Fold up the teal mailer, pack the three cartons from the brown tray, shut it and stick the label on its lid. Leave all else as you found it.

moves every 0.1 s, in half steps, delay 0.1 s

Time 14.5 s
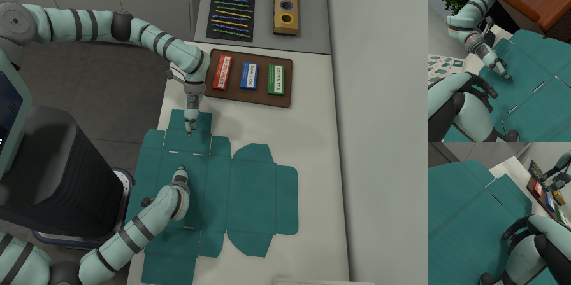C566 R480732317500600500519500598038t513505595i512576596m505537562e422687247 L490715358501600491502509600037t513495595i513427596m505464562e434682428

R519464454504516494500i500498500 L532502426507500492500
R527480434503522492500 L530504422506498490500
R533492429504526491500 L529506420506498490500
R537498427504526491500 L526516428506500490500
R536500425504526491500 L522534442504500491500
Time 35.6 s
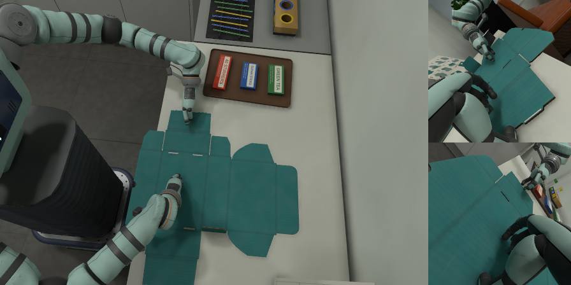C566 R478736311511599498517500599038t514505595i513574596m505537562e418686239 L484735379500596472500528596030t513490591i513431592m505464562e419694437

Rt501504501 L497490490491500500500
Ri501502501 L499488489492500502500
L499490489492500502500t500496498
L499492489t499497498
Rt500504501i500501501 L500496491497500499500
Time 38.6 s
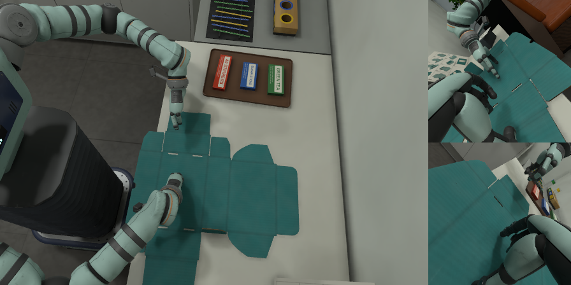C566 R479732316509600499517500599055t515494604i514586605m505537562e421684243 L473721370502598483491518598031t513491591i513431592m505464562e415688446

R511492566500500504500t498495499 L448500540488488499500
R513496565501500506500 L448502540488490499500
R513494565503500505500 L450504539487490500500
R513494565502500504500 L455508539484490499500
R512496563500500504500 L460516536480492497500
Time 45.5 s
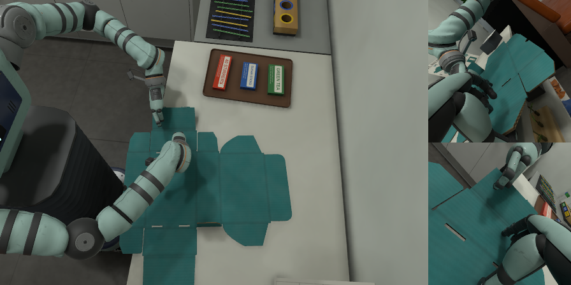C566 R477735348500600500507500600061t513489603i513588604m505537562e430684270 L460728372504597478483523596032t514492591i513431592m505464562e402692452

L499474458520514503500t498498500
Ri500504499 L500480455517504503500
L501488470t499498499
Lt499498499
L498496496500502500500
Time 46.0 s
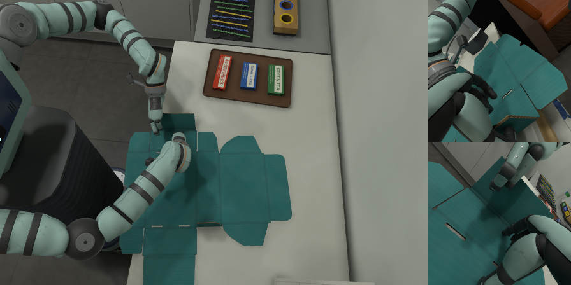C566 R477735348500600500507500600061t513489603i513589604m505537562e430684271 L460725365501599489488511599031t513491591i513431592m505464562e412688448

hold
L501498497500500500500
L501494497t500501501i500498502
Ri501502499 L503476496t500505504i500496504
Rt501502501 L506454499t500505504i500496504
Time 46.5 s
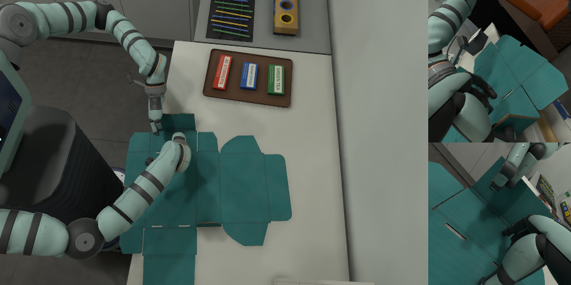C566 R477735348500600500507500600061t513489603i513589604m505537562e430684270 L460723364501599489489511599034t512492592i513429594m505464562e413687448

L512452510t501505504
L517460520
R505506497499500498500 L522476529t500501502
R516506496499500494500 L524490535t500499500
R529506494500500491500t498503501 L516496523t500498499
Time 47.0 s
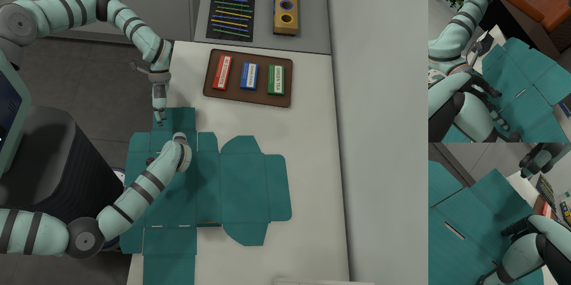C566 R479735348502600500506500600061t515489603i515589604m505537562e431684271 L465714371501599489489511599040t513497597i513426596m505464562e415681451

R538506492501500488500i498503499 L505498506
R543506492502500486500t496503501 L500498500
R546506492501500484500 L504498498
R547506492501500484500t495504501 L526498494501492497500
R547506492502500486500t494504501i499500500 L554498488500482496500
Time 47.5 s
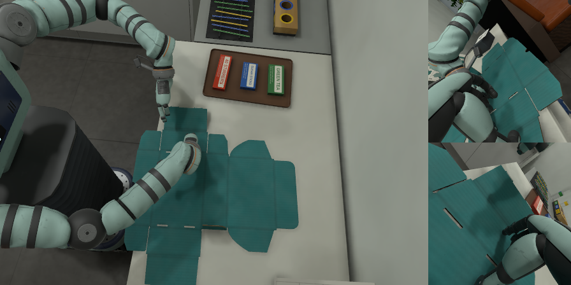C566 R491735347514599500506499600064t515487603i513591603m505537562e432682277 L469714372502599489487511599038t513495595i513426596m505464562e416681450

R543506492502500486500t494505501 L571498486499478494500
R536502491503500487500t494506501i500498500 L579498484500476491500
R521482489i500498501 L584498484500472491500
R507460483t497506502 L584498484500472491500
R502460456502502504500t501501501 L579496484502474490500e533512454
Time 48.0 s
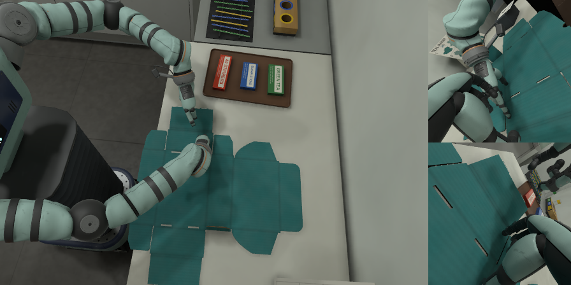C566 R500731344521598500506499600058t509493604i512590603m505537562e433679278 L491715368510599490465513593038t513495595i513426596m505464562e425683441

R501478428501506511500t503497500 L579494482501472488500
R503490413501508515500 L579496482501472488500
R504494411501506515500 L574502482500474491500
R505496412501506515500 L552524478501482493500
R505496412501508515500t501499500 L528546475502490495500
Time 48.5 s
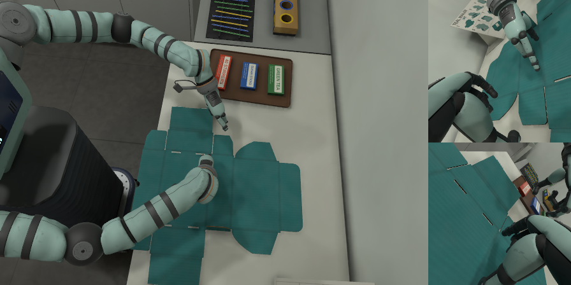C566 R501728322509600500513499599061t512490603i512589604m505537562e432678265 L512717363518598494446515583038t513495595i513426596m505464562e433685428

R504494419500506513500 L509554473500494496500
R502496429499506512500 L497552477
R501496457500504509500 L495532487
hold
R497496499 L497498499
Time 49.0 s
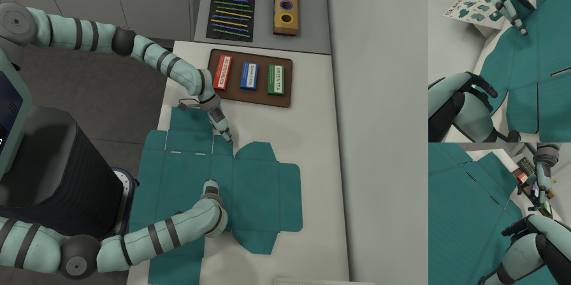C566 R502728307500600501517500599061t513489603i512589604m505537562e432677261 L513728358520598494444516581038t513495595i513426596m505464562e432690422

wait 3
R496496500
hold
hold
R501516502499498489500e498504501 L505516502
R505534502497498481500 L513534503500498500500
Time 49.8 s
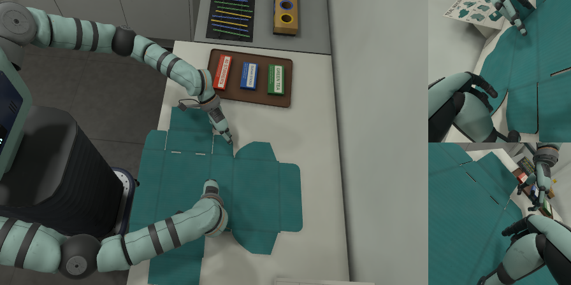C566 R502729307501600500517500599061t513489603i512589604m505537562e432677260 L513729358520598494444516581038t513495595i513426596m505464562e433690421

R504534500498500487500 L509534500
R498526501 L501522497
R496512500 L496510493
Ri501499500 L496504488
Rt501502501 L499504485t501500500
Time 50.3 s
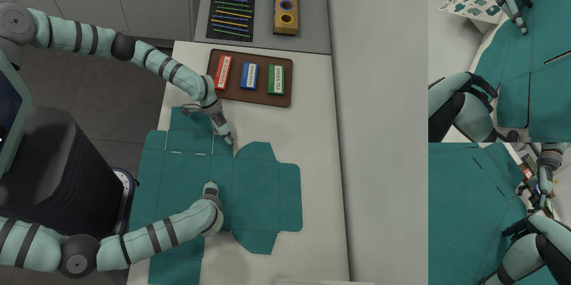C566 R503735308509600499516500599062t511488603i511590603m505537562e431679261 L515735358520598495443516581037t511495595i513426596m505464562e433692418

Rt502502501 L501504484
Ri502499501
Rt502503501 L499502494t503499501
Ri503499501 L498502492
Rt503503502 L500500491t504498501
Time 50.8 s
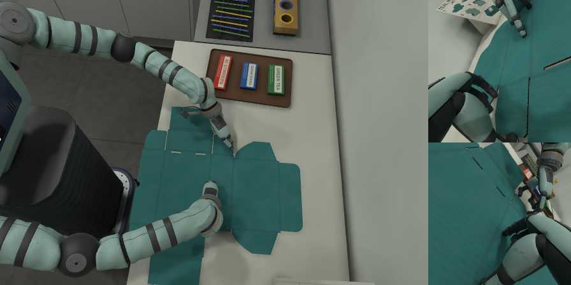C566 R503735308509600499516500599063t512488603i512590604m505537562e431679261 L515735356520598495443516581039t510496595i513426596m505464562e433692417

L498498492t505498500
Rt503504502 L498492492
Ri502499501 L498482492497500499500t506496500
Rt502504502 L498468487496500497500t507496499
Rt502505502 L497458481t507495499
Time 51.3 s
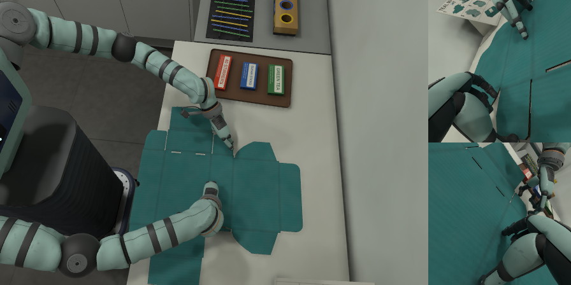C566 R504735308509600499516499599062t513488603i513589604m505537562e431679261 L515733356520598495444516581040t510497596i513426596m505464562e434691418

L495452473
L496454462t507495498
Rt502506502 L498460456t499500500
Ri501498501 L496476448497500499500t497502500
L494490445t496502501
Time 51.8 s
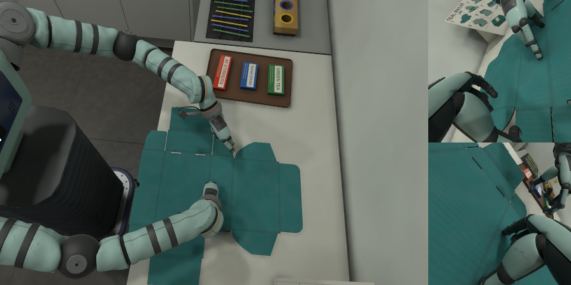C566 R504735307509600499516500599062t513489603i513590604m505537562e431679261 L514722346521597493444518581036t516493595i513426596m505464562e437688414

Ri501497501 L493500447489502492500
L492504454478502484500
L492504462474504480500
L492506466472506481500
Rt501506502 L493512472471506479500
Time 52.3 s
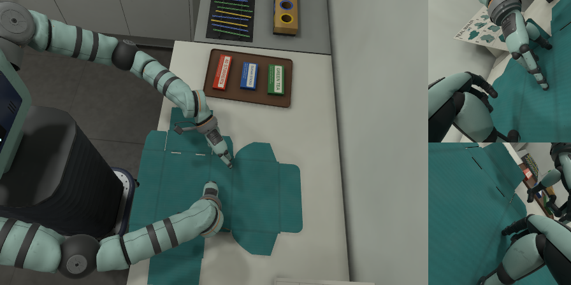C566 R504735307509600499516500599062t513489603i513590604m505537562e431679261 L513723333532592477449537578037t513495596i513426596m505464562e433695410

L493516477471504479500
Ri501497501 L490522480474504480500
L492524484478504482500
Ri500496501 L496514493486500489500
Rt501507501i500495501
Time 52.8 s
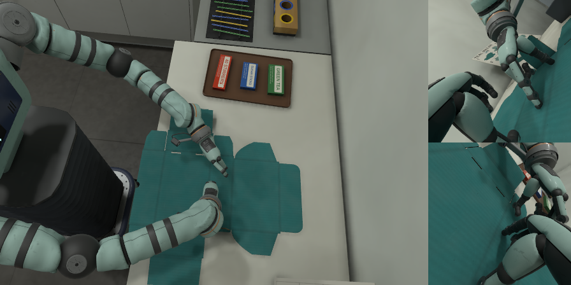C566 R504735307509600499516500599062t513489603i513590603m505537562e431679261 L512728327545577455461562568037t513495596i513426596m505464562e428701409

Ri500494501
Ri501493502
Rt501508502i501491503
Ri501490503
Rt501507502i501488503
Ri501487503
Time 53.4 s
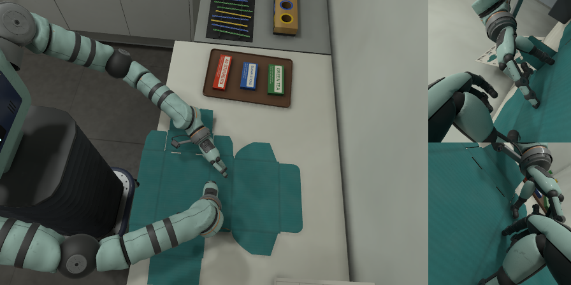C566 R504735307509600499516500599061t513489603i513589604m505537562e431679261 L511728326546576455461563567037t513495596i513426596m505464562e428702409

Ri501486503
Ri501486503
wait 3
Rt501509503
hold
hold
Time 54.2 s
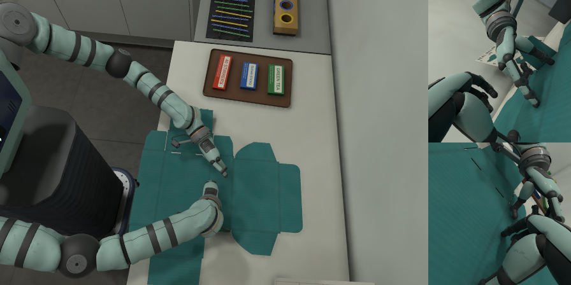C566 R504735308509600500516499599060t513489603i513587604m505537562e431679261 L512728327546576455461563567037t513495596i513426596m505464562e428702409

hold
hold
hold
L500482509512500510500t500497496i500504495e523466519
Rt502508503i502487503 L505468522523498519500t500496500i500504500e532452528
L508480547525496523500t500487499i501513498m500500498
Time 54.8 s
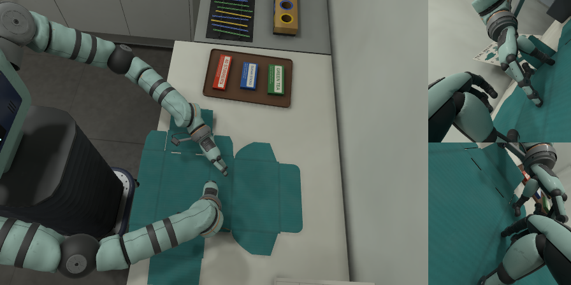C566 R504734308509600500516499599059t513490603i513586604m505537562e431679261 L512725329541583462457554572033t513492594i513430593m505464562e432696412

L509500565526496525500t500499498i500501498m499500500
L507506571526498525500t500496499i500505498m500500499
L508510572524498526500t500505498i499495498m500500501
L508510572524498526500t500503498
L507514571524498526500
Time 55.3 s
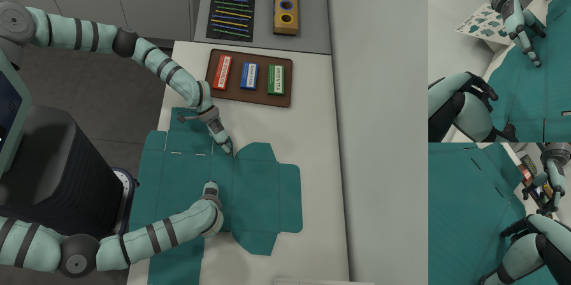C566 R504734308509600500516499599059t513490603i513586605m505537562e431679261 L514728350520597485445524580029t513490592i513432592m505464562e436686420

L506526555519498520500
Rt501507502 L505536536513498512500
L502536517507498505500
L499528503
L498514492
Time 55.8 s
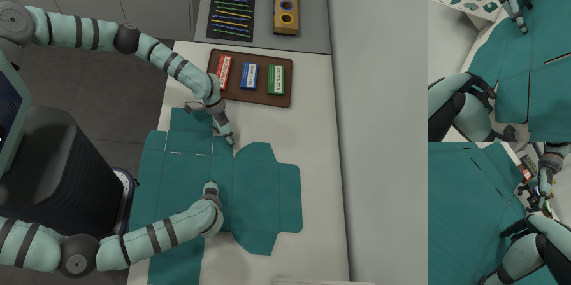C566 R504734308509600500516499599059t513490603i513586605m505537562e431679261 L515737359510599495442510581031t513491591i513431592m505464562e437685419

L497504486
L498502483
L499502485
L498498487
L499490489
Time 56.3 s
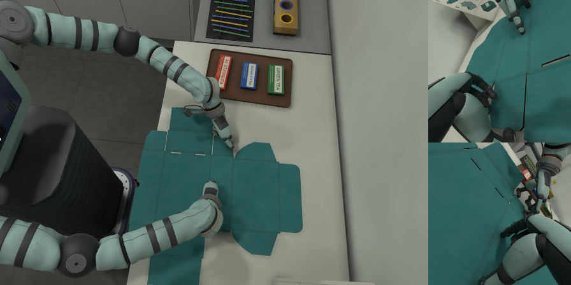C566 R504734308509600500516499599058t513490603i513585605m505537562e431679261 L514737357510599496442509581032t510492591i513431592m505464562e437685417

R495510496498498501500t502506502 L499476489497500495500t503499500
L497464486495500491500
L496458479496500488500t504497499
Rt501504501 L497454472498500487500
Rt501503501 L496454462497500490500t505497499
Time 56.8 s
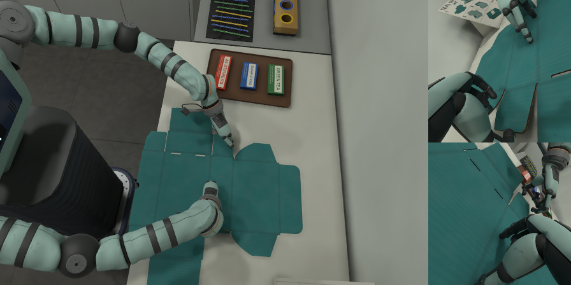C566 R504734308509600500516498599054t513493604i513581606m505537562e431679261 L514728353518598494443516581031t513491591i513431592m505464562e437683420

Rt500502500i501493501 L497460459499500494500t501500500
Rt500501500 L496474453500500496500t499501500
L495490446t498501500
Rt501500500 L494500449494500496500
L495506455489502492500
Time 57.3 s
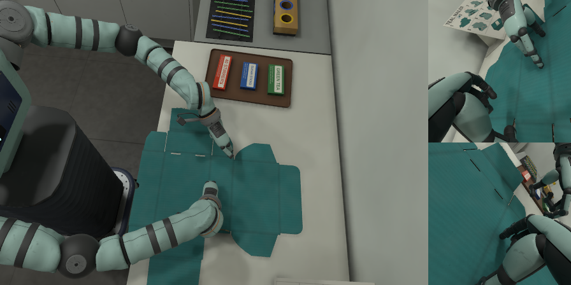C566 R504734308509600500516498599055t513492604i513581606m505537562e431679261 L513723340522597492444520581031t513491591i513431592m505464562e439683414

Rt501500500 L498504474492502493500
Rt501499500i502493501
hold
Rt500499499
Rt500498499 L497498499
hold
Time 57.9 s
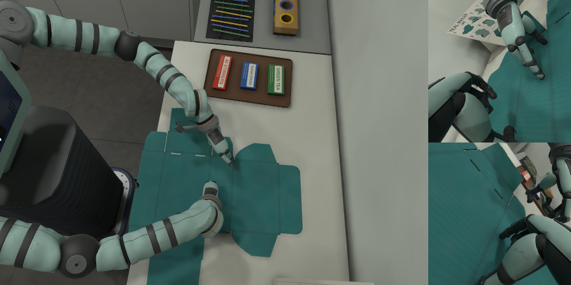C566 R504734308509600501516498599056t513491604i513581605m505537562e431679261 L513724337525596488446524580031t513491591i513431592m505464562e439685413

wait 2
Rt500498499
hold
Rt500499499
hold
Rt502501500
R496512497t503502501
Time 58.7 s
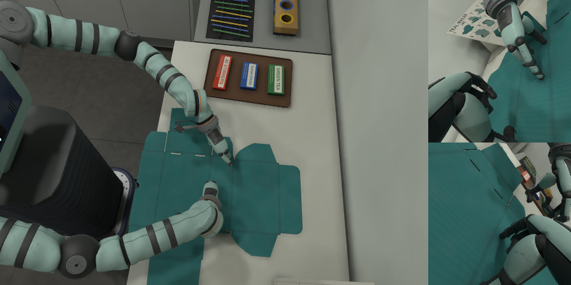C566 R504734308509600501516497599057t513490602i513582605m505537562e431680261 L513724337525596488446524580031t513491591i513431592m505464562e439685413

Rt503504501
Rt501505501
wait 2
Ri501492502
hold
Rt500503500
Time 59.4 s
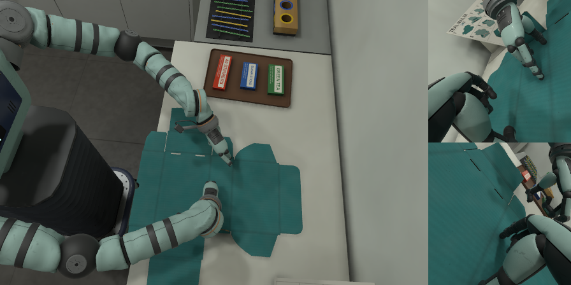C566 R504734308509600500516498599056t513491603i513582606m505537562e431679261 L513724337525596488446524580031t513491591i513431592m505464562e439685413

R496504497t500506502i500494501 Lt501504503i500496504
R495480496t500510498i500490491 Lt500508509i500490511
R495454496t500516491i500489488 Lt500512513i500486513
R495432496t500514487i500493486 Lt499515509i501485507
R495426494t499511489i500493492 L491494500501504502500t500511504
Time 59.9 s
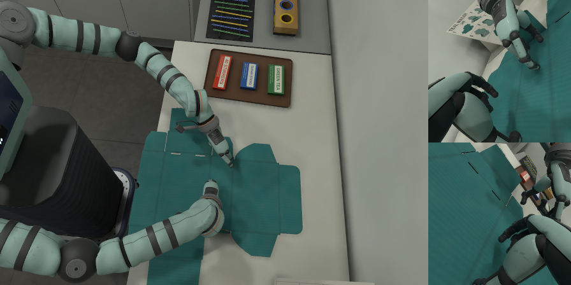C566 R504728307509600499516499599036t514505599i513570597m505537562e431676257 L513724337525596488445524580048t513501602i512416604m505464562e439685413

R496430488499500498500t500510494i501491497 L475492499506514508500t500507500
R504440478496500493500t500506499i500499499 L462490499509524513500
R512462458491498487500t501512497i502488496m500500498 L456488498510528515500
R518482444488496481500t500501500i500498500m501500500 L456488498512528514500
R520490438487496480500t500501500 L456488498513528516500
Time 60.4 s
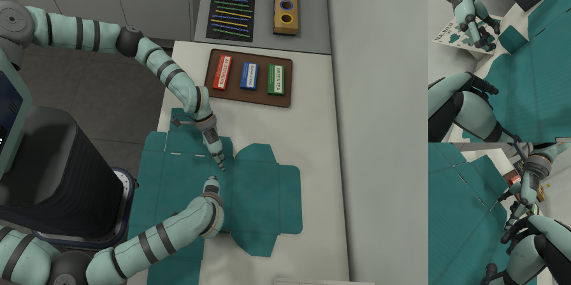C566 R506713299517598494515503599016t514519590i514559590m505537562e431671249 L505722337514599491459514590059t513510603i513413605m505464562e441681415

R520494438487496480500i500501501m500500501 L454490494513530516500
R520496438487496480500t500497500i500501500 L453496488510530515500
R518502448488498481500t501500500 L457502477509528513500
R510516468491498487500 L467512465506522508500
R503524485t500501500 L474520457502518504500
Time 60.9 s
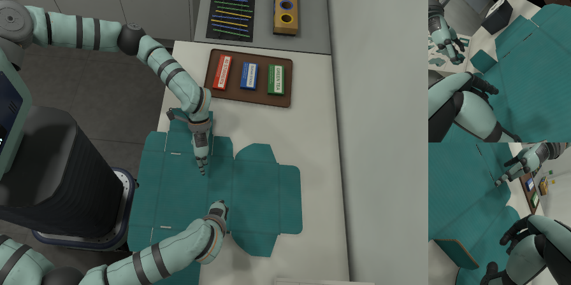C566 R513713283534593484513512598019t514517591i514560591m505537562e428671244 L493722333501600500484500599059t513510603i513413605m505464562e443678410

R500514496 L476524456501514502500
L478524457500512500500
L478522457499514498500
L479518463499512498500
L487508480
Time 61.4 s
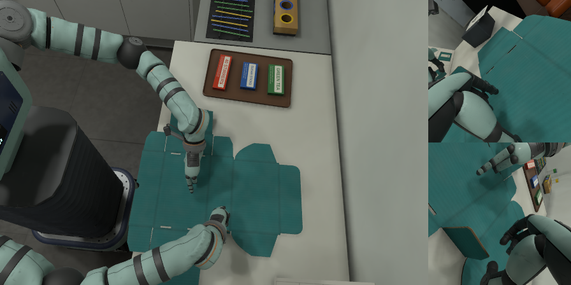C566 R513716282536592484513513598018t514518591i514561591m505537562e428672244 L487729321500600500498500600059t513510603i513413605m505464562e443682400

R496498502
L499498503500500500500
hold
L496496502
hold
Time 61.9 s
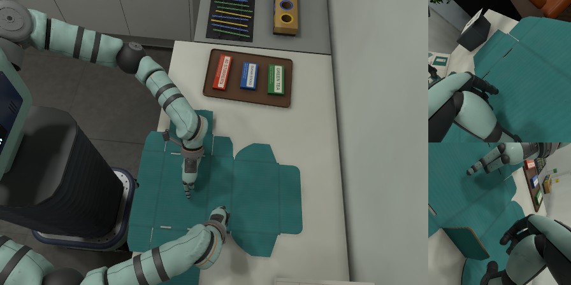C566 R513717282536592484513513598018t514518591i514561591m505537562e428672244 L487730320500600500499500600059t513510603i513413605m505464562e443682399

hold
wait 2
L499498503
hold
L497496504
hold
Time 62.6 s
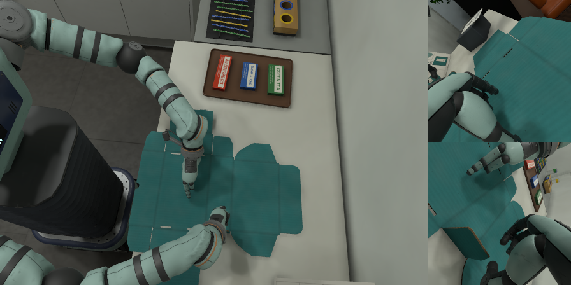C566 R513717282536592484513513598018t514518591i514561591m505537562e428672244 L487730320500600500499500600059t513510603i513413605m505464562e443682400

hold
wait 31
R497510499 L497510499
R496526497 L497524499
R497530495 L498524501
R497526495 L498518501
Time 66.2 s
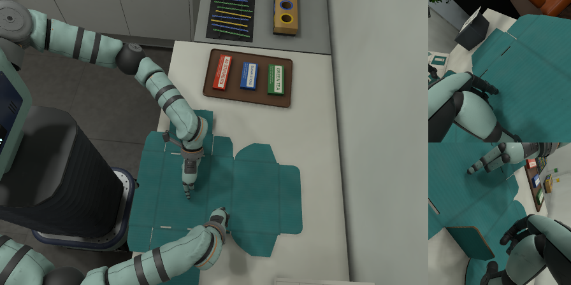C566 R513721281536592484513513598018t514518591i514561591m505537562e427675245 L487734320500600500499500600059t513510603i513413605m505464562e442684398

R497514499 L497512504
L497510504
Li500497499
R500498500
Li500497499
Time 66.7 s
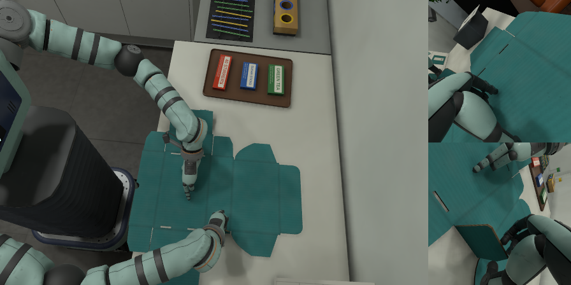C566 R513724281536592484513513598018t514518591i514561591m505537562e427676246 L487735320500600500499500600061t513511603i513412604m505464562e442685398

hold
hold
R500498500 Li500497499
hold
Lt500499500
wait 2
Rt500505500i500495500
Lt500498500
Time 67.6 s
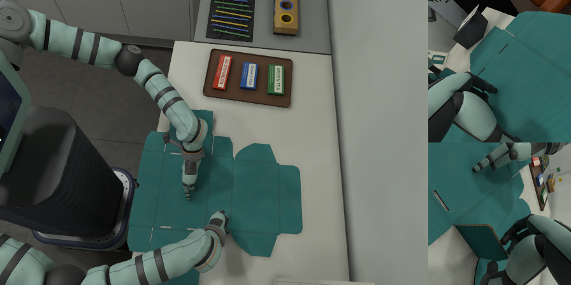C566 R513724281536592484513513598018t514518591i514560591m505537562e427676246 L487735320500600500499500600061t513511603i513411604m505464562e442684398

hold
Rt501502500i501495500 Lt501498500
Rt501501500i501495500 Lt501497500
Rt501502500 L498510501t501496501
Rt500503500i500495500 Lt501495501
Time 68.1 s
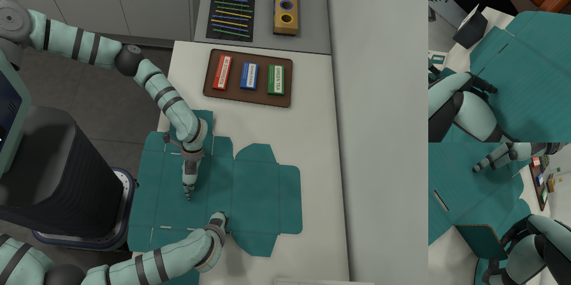C566 R513724281536592484513513598009t515523591i515553591m505537562e427676246 L487735320500600500499500600062t513511602i513410604m505464562e442684398

Rt500503500i500495500 Lt501493502i500499500
Rt500503500i500495500
Rt500503500i501495500
Rt500503500i501495500
Rt500504500i501495500 Lt501494501
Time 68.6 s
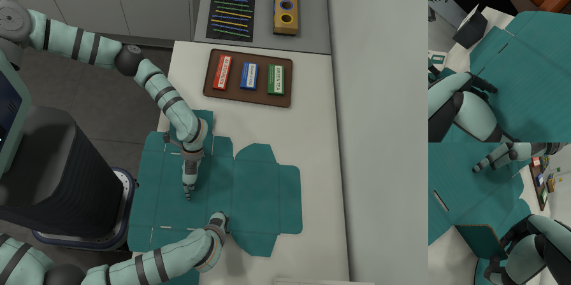C566 R513724281536592484513513598001t515527591i516546592m505537562e427676246 L487735320500600500499500600061t513511602i513410603m505464562e442684398

Rt500504500 Li501500500
Rt500505500 Lt500495500
Rt500504497i500496497m500500499 Li500501500
R499498498t501509494i502491493m500500497 Lt500496501
Rt502513491i503487490
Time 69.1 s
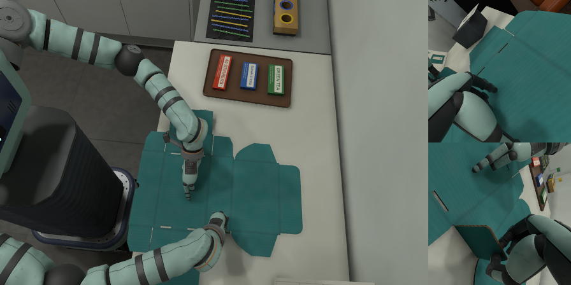C566 R513724281536592484513513598000t515530591i516543592m505537562e427676246 L487735320500600501499499600061t513510602i513409603m505464562e442684398

Rm500500497 Li500502501
Rt502513492i503487490m500500497
hold
Rm500500497 Li500502500
Lt500495501
